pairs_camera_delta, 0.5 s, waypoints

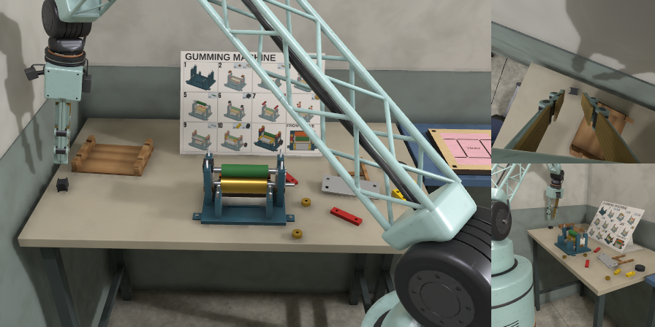R -468 -36 1301, -21 85 48, -23 -52 82, 46. Base. Camera 1627, 1 -84 -55

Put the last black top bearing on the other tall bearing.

position x=-14 y=+53 z=+35 rotation rx=+0.8 ry=+1.4 rz=+3.4 | base forward=+0 left=+0 turn_left=+0.0
